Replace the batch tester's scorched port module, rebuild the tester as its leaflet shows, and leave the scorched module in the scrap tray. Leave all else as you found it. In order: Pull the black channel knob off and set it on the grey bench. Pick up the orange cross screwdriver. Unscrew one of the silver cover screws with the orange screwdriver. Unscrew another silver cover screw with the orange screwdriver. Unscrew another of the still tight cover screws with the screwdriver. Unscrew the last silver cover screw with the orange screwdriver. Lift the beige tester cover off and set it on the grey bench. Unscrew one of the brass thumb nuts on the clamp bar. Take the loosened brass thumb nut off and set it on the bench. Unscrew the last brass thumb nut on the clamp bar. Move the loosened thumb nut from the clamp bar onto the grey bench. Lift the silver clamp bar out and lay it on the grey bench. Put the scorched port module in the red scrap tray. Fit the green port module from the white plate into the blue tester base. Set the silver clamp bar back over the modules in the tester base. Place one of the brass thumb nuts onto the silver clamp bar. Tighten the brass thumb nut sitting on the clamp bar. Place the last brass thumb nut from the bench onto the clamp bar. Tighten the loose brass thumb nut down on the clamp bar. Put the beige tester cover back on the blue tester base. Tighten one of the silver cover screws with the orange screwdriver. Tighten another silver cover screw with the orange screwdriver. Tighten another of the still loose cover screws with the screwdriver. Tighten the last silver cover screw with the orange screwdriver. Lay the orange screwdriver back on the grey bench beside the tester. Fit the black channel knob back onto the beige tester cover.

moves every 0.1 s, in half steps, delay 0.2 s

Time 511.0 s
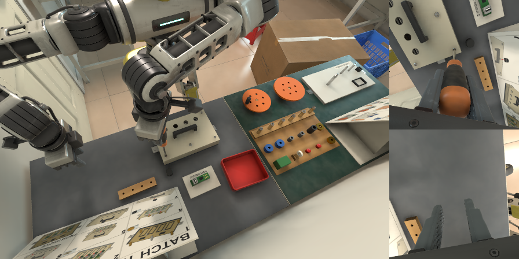C561 R424637297500600500460500592030e365586338 L484614306499600501492501400029e535554356

L500492500498544500500e502496502
L500494500500592500500e502508496
L500498502500614500500
L502500502500618500500
L502500502500620500500e505516492
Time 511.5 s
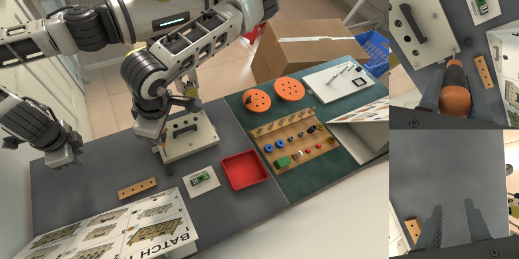C561 R424637297500600500460500592030e365586338 L484613306499600500467500406028e535553356

L500500502500620500500
L500500502500618500500
L502500500500618498500e504514496
L504500500500618498500
L502500500500618500500e502512496
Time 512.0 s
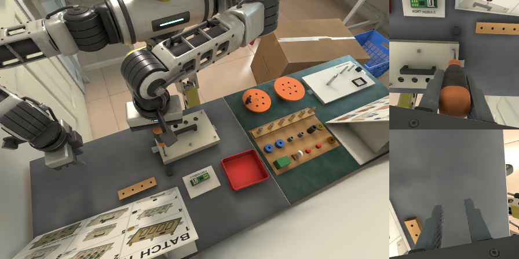C561 R424637297500600500460500592030e365586338 L484613306500600500401500489028e537559354

L502500500500620500500
L502500498500620500500
L502500498500618500500e502510496
L502500498500618500500
L500500498500620500500
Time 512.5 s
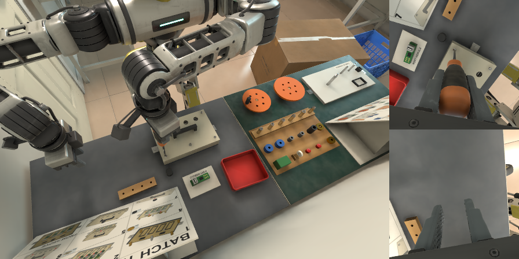C561 R424637297500600500460500592030e365586338 L484613306500600500447500584028e538563353

L500500500500620500500e498506496
L500500500500618500500
L500498498500618500500
L498500498500620500500
L498500498500620500500e498506498
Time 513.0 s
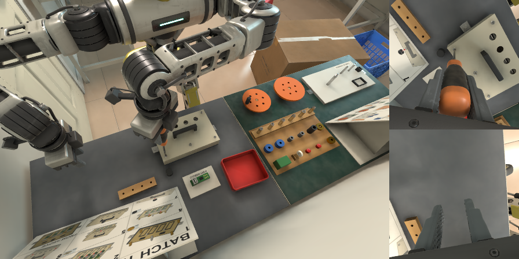C561 R424637297500600500460500592030e365585338 L485613306500600500552500585028e539565353

L498500500500618500500
L498502500500610500500
L498508500500570500500
L500512500500518500500
L502508500500454500500e502494502
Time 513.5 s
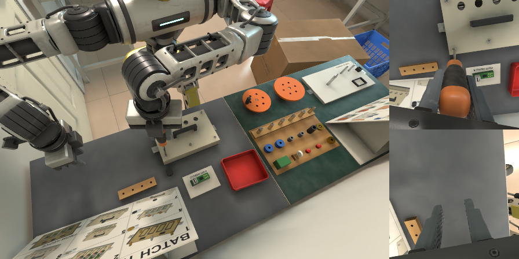C561 R424637297500600500460500592030e365585338 L484613305500600500600500497028e539568352

L502508500500404500500e502492502
L502506500500384500500e502492502
L502506502500380500500
L500506502500380500500
L500506502500380500500e498490502
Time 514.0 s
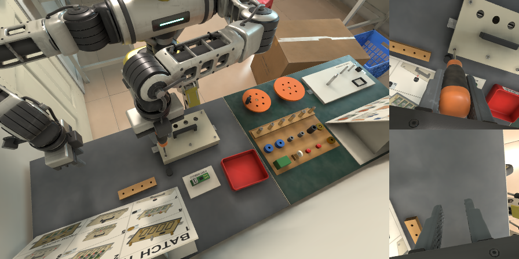C561 R424637297500600500460500592030e365585338 L485614305500600499582500557029e539567352

L500506500500378500500
L500506500500378500500
L498506500500378500500e500490504
L498506500500378502500
L498506500498380502500
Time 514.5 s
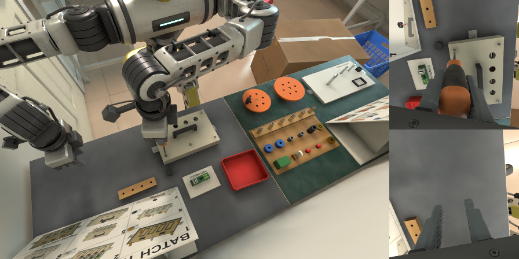C561 R424637297500600500460500592030e365586338 L485614306501600500484500599029e539565353

L498506500498380500500e500486504
L496506498500378500500
L496506498498378500500
L498506498498380500500e498484506
L498506498498380500500
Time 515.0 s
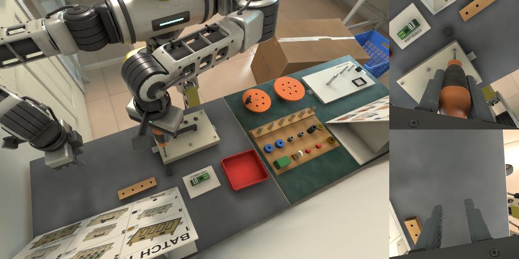C561 R424637297500600500460500592030e365585338 L484614306501600501404500529029e538562353

L498506496498378500500
L498506496498378500500e496482506
L500506496498378500500
L500506496498380500500
L500506496498380498500e491480507
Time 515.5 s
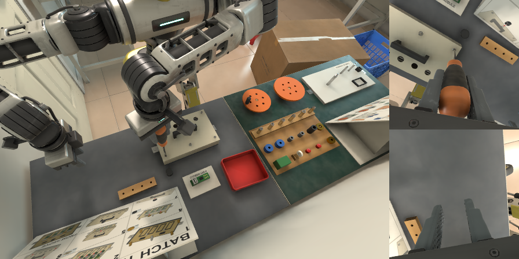C561 R424637297500600500460500592030e365586338 L484614306499600501432500426029e536558355

L500504496498386498500
L500498498498428498500
L500492498
L502492498500494500500
hold
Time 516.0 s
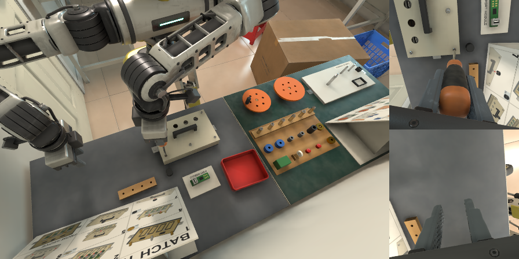C561 R424637297500600500460500592030e365585338 L483614306499600500512500401028e535553356

hold
hold
L500498502500546500500
L500498502500594500500e504510496
L500500502500610500500
L500500502500610500500
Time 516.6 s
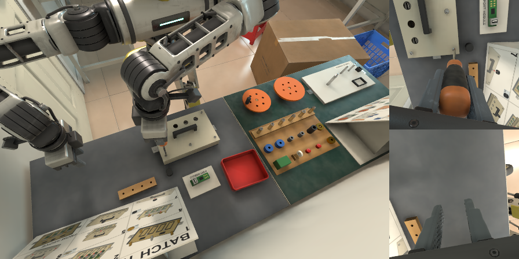C561 R424637297500600500460500592030e365585338 L484613305499600500500500400028e535554356

L500500502500612500500e506516494
L500500502500612500500
L500500502500610500500
L502500500500610500500e504512496
L502500500500612500500
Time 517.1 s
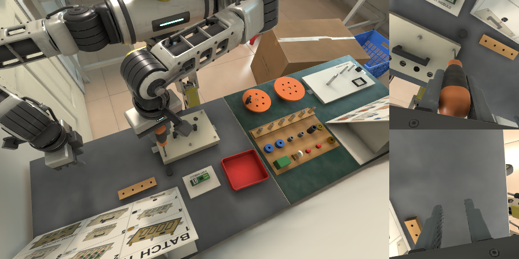C561 R424637297500600500460500592030e365586338 L484613306500600500414500450028e537558355

L502498500500612500500
L502500500500610500500e502510496
L502500498500610500500
L502500498500612500500
L502500500500612500500e502510496
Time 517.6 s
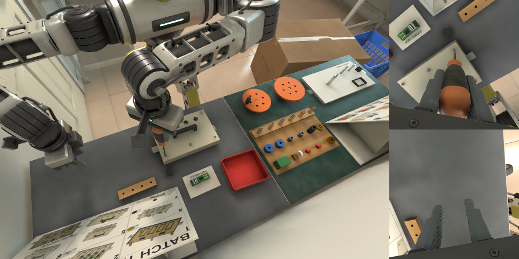C561 R424637297500600500460500592030e365586338 L484613306500600500413500549028e538562354

L502500500500612500500
L500500498500604500500
L500508498500564500500
L500512500500516500500
L500510502500458500500e500496500
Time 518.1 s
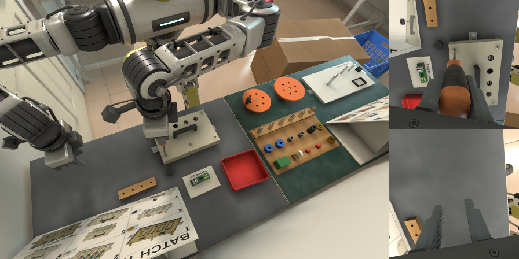C561 R424637297500600500460500592030e365586338 L485613306500600500497500600028e539565353

L498508500500414500500e500488504
L498506500500396500500e498488504
L498506500500392500500
L496506500498392500500
L496506500498390500500e500488504
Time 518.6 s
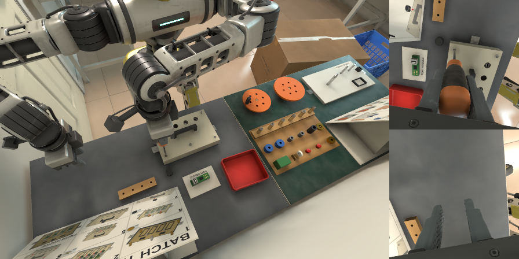C561 R424637298500600500460500592030e365586338 L485614306501600501457500590029e538564353

L498506500498390500500
L498506498498392500500
L498506498498392500500e500488504
L498506498498390500500
L498506496498390500500e498484506
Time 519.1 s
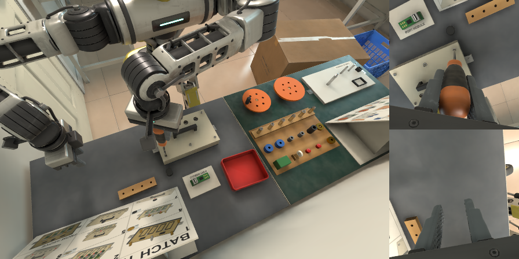C561 R424637297500600500460500592030e365586338 L484614306500600501401500512029e538561354

L498506496498390500500
L500506496498390500500
L500506496498392500500e496484506
L500506496498392500500
L500506496498390498500
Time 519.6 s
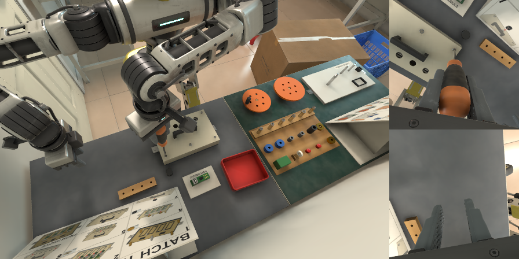C561 R424637297500600500460500592030e365585338 L484614306499600501437500422029e537558355

L500506498498390498500e489480507
L502506498498398498500
L502506498500436498500
L500506498500476500500
hold
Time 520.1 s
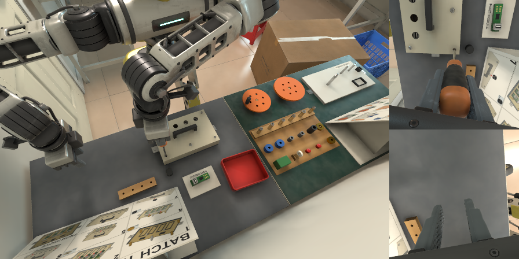C561 R424637297500600500460500592030e365586338 L484614306499600500530500405029e535553357

hold
R529498512500500500505 L500478500
R561496524 L506452502498504500500
R582494534 L531442518496528504500e541466523
R592494538 L558452536495556508500e584468532
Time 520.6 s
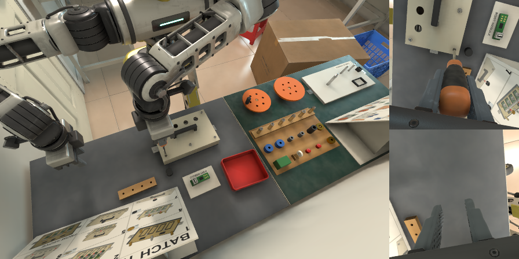C561 R426637298500600500460500592035e365585337 L483612305499600500540500408028e534552357

R598494539 L577468549493574510500e616484538
R598494539e571474421 L587484554491584509500e625502544
R598494541e581472423 L588492556489588509500e625516552
R598494541e593474428 L588492558487588509500e618526560
R598494541e601476435 L588490558484586507500e610532567
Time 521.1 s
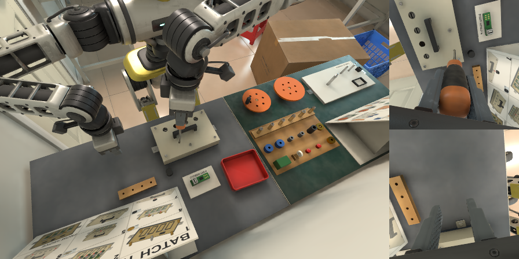C561 R451635308500600500460500592035e380581318 L499602315492600496489495401029e557547366

R598494539 L588490558482586507500e601540573
R596494538 L588490558480586507500e591546578
R596494540 L590492556478586505500e580550586
R598494541 L590492556476586502500e570552591
R596494538 L588492558474586502500e558552592
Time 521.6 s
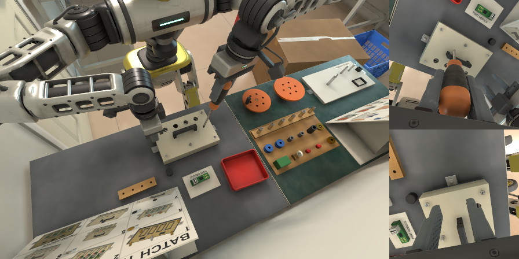C561 R477634319500600500460500592035e408574301 L523599330479597490422477442029e586556385

R586494534 L588490558470584502500e548550597
R568496529 L588490558468582500500e536546599
R539498517 L588490556466582500500e526546598
L588490556464582500500e516540597
R500500500 L588490556462580497500
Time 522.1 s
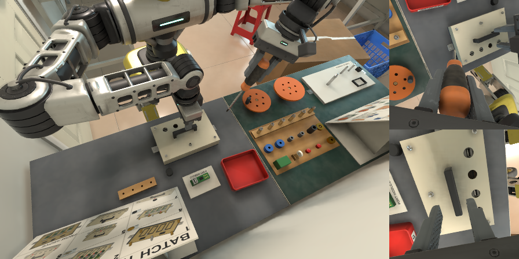C561 R501632329500600500460500592035e436571297 L547596346467593485407471522029e601570411

L586490556462578495500
L577492549464568496500
L562494538470554498500
L535496520482532499500
hold
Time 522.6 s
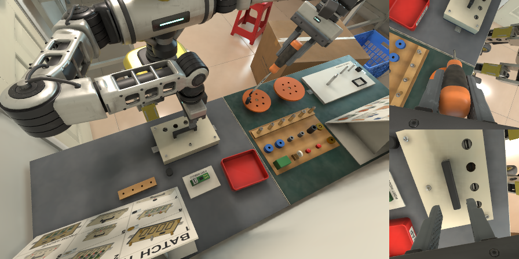C561 R503632329500600500460500592035e438571298 L571594361457588480447493585029e603579435

L500500500
hold
R500502500
R492518495
R482538493
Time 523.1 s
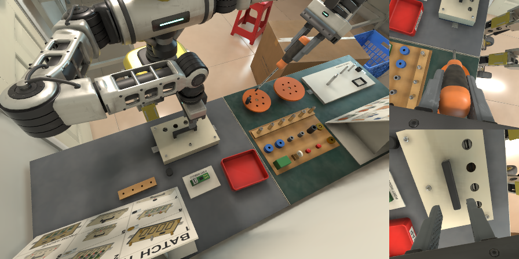C561 R503632329500600500460500592035e438571298 L575593363455587480459500591029e603580438

R482556493
R488564495
R494554498
R498538500
R500520500
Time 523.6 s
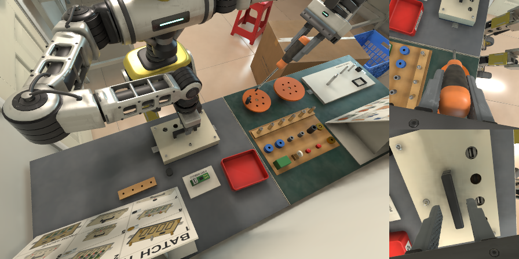C561 R500643328500600500460500592035e436577297 L575593363455587480459500591029e603580438

hold
hold
hold
R500498500500500500465
hold
hold
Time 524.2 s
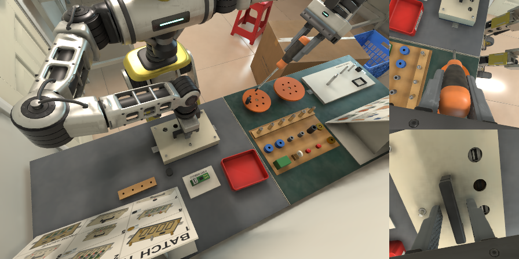C561 R499648328500600500460500592035e436580296 L575593363455587480459500591029e603580438

hold
R500496500
R500488500
R500486500
hold
R500496500
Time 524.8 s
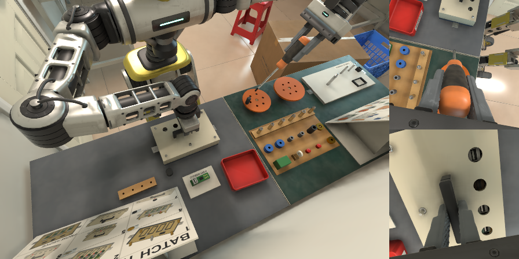C561 R499647328500600500460500592013e436579296 L575593363455587480459500591029e603580438

hold
hold
R500494500
R500476500
R500454500
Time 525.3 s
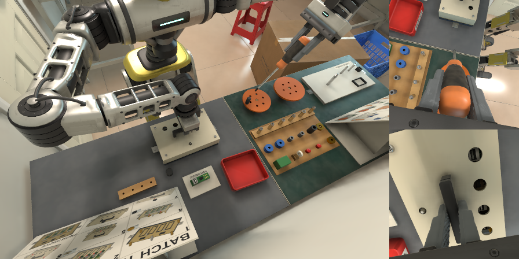C561 R499646328500600500460500592013e435579296 L575593363455587480459500591029e603580438

R500440500
R494440498
R465460484
R434482472
R412496462
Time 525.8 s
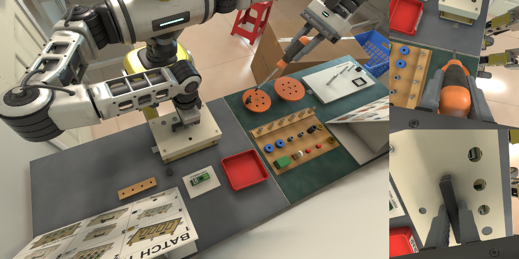C561 R499635328500600500460500592013e434573297 L575593363455587480459500591029e603580438

R407500458e386504522
R403502457
R403502457
R403504457
R405504458
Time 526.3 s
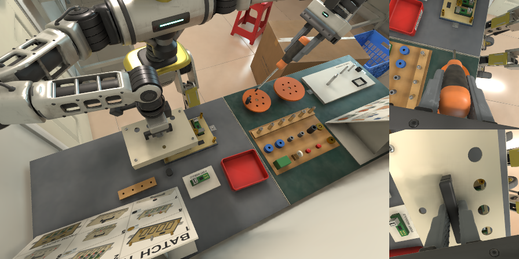C561 R476633318501600500460500592013e406574302 L575593363455587480459500591029e603580438

R403504457
R403502455
R403502455
R405502458
R405504458
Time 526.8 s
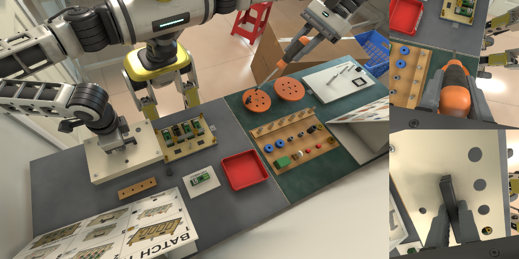C561 R450634306501600500460500592013e378581319 L575593363455587480459500591029e603580438

R410508460
R438532472
R469556486
R490562495
R498552498
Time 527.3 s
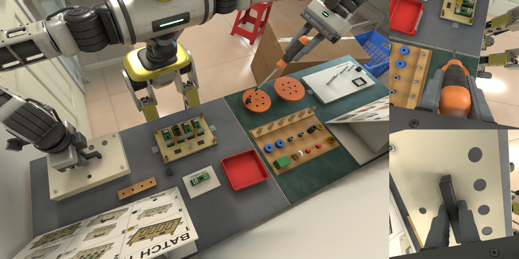C561 R426638296501600501460500592013e366585336 L575593363455587480459500591029e603580438

R502536500
R502522500498500500519
R500510500
hold
hold
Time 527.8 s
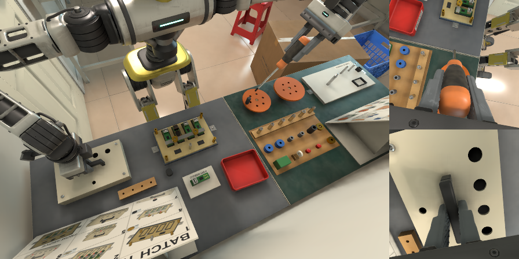C561 R425650295500600500460500592019e366586336 L575593363455587480459500591029e603580438

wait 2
R502474502
R510450505500504500500
R541454517500522500500
R576474533502544500500
R596490540502556500500e545486431
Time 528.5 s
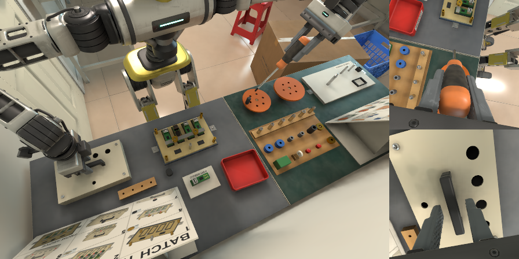C561 R426645295500600499461501592032e366585336 L575593363455587480459500591029e603580438

R599500543500558500500e557480424 Le498494504
R599502543500558500500e569478422
R599502543500560500500
R599502543500560500500
R601502545500560498500
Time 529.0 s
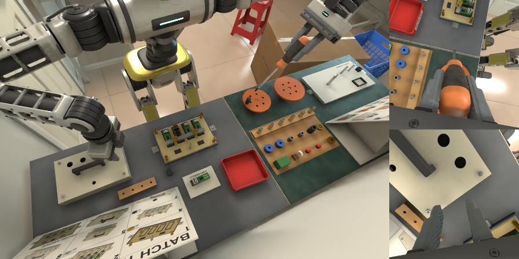C561 R450642306500600500508500600032e379581318 L575593364455587480459500591029e603579438

R599502545500560498500e610486441
R599502543500560498500e613488451
R599502543500560498500e623492464
R599502543500558500500
R601500543500558500500
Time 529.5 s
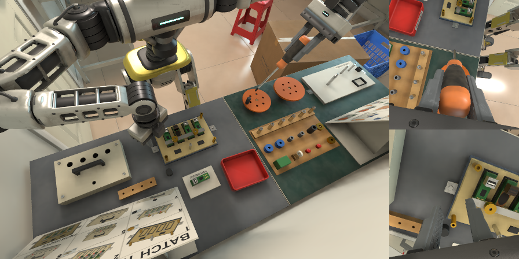C561 R477643318500600500559500580032e408578300 L575593363455587480459500591029e603579438

R597502543500558498500
R586502538500552498500
R570502531500542498500
R541500519500524500500
hold
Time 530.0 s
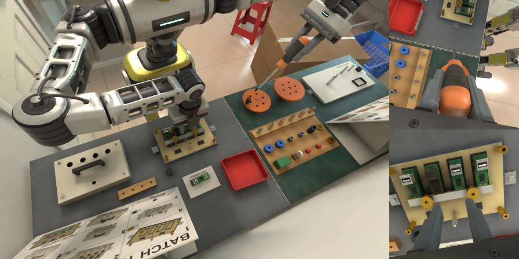C561 R504643329500600500592500539032e440578297 L575593363455587480459500591029e603580438

hold
R498500498500500498500
hold
R500502500500502500500
R500514500500508500500
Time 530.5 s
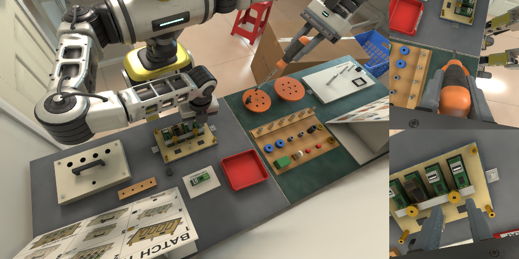C561 R509643331500600500596500529032e446578298 L575593363455587480459500591029e603580438

R500528500500516500500
R500538500500518500500e504510500
R500540500500516500500e506514500 Le500500500
R500532500500510500500
R500524500
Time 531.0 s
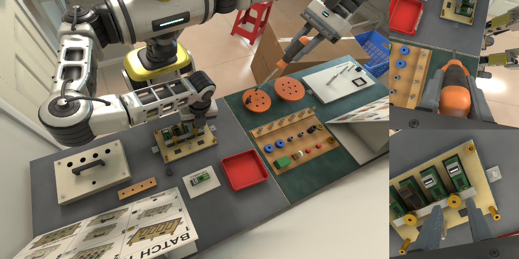C561 R509649331500600500598500520032e446580298 L575593363455587480459500591029e603580438

R500514500
hold
R500500500
R500500500500500500468
hold
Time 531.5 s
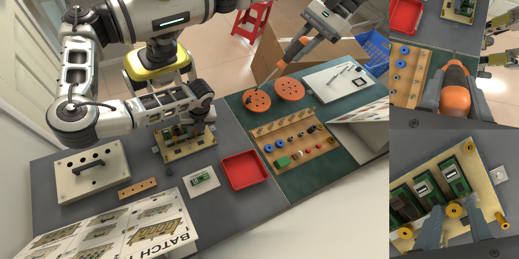C561 R509654331500600500599500515032e447583298 L575593363455587480459500591029e603580438

hold
hold
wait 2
R500500500500450500500
R500500500500402500500
R500500500500384498500
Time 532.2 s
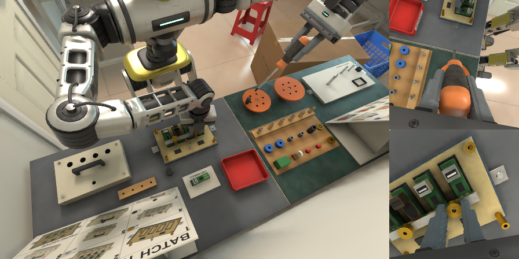C561 R509654331500600500598500520020e447583298 L575593363455587480459500591029e603580438

R500500500500382498500
R500500500500382500500e500492500
R500500500500382500500
R500500500500382500500
R500500500500382500500
